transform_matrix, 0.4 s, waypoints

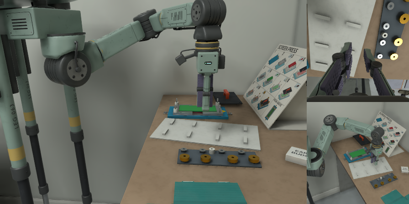R 647 62 123, -1 0 -100, 26 -97 0, 23. Base. Camera 762 -627 339, -36 89 -29, 93 36 -4
matrix: 0.965 0.261 -0.007 0.647 0.261 -0.965 0.002 0.062 -0.006 -0.004 -1.000 0.123; gripper: 0.023
base: 0.000 0.000 0.000

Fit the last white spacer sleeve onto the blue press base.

matrix: 0.976 0.217 0.001 0.679 0.217 -0.976 -0.002 -0.011 0.000 0.002 -1.000 0.064
